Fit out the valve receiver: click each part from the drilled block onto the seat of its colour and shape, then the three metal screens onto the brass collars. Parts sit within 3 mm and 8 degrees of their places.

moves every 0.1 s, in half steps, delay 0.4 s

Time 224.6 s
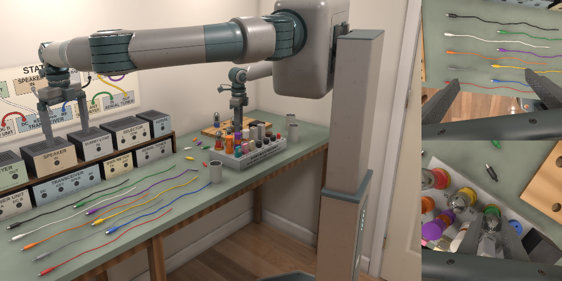C521 R529664687500600500533500594032e606586722 L386611541500600500550500586128e447535481

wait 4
R503498500
R503498500500500500510
R503498500500500500509
hold
R501488499
R501468499
R500442500
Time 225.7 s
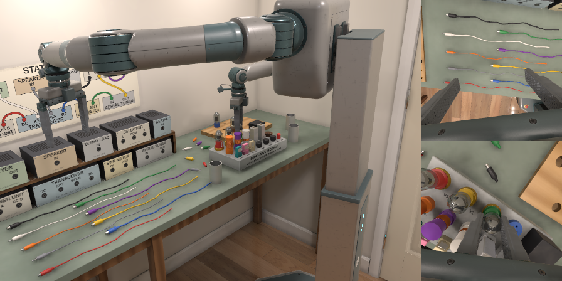C521 R529664687500600500533500594041e607586722 L386611541500600500550500586128e447534481

R500420503
R493414524500502500500
R483424554500506500500
R472446588500510500500
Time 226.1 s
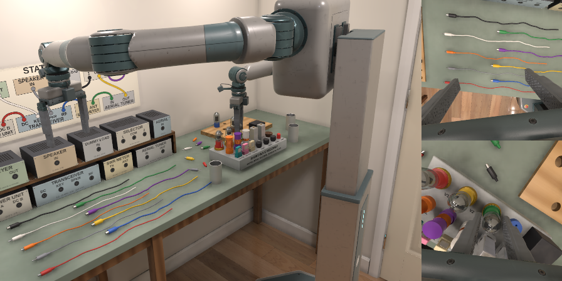C521 R529662687500600500533500594041e606585722 L386611541500600500550500586128e447535481

R462468612500514500500
R457488629500516500500
R454500635500518500503
R453506639500520500500
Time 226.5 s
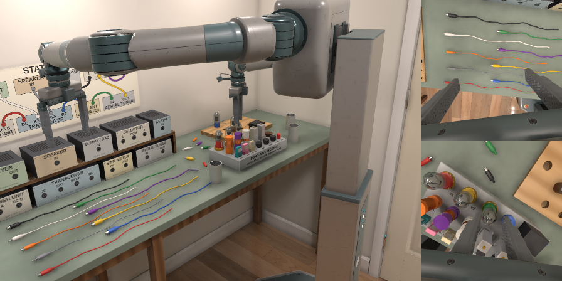C521 R528650691500600500534500594041e606579725 L386611541500600500550500586128e447535481

R454510637501522501500
R453510639501524501500
R454512637501522501500
R454512637501522501500
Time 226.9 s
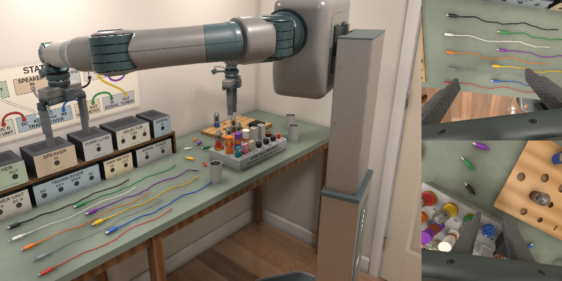C521 R521647708500600500541500591044e605576726 L386611541500600500550500586128e447535481

R453512639503520500500
R454516632503518500500e418494489
R458522622503516500500e412492486
R468530598504512501500
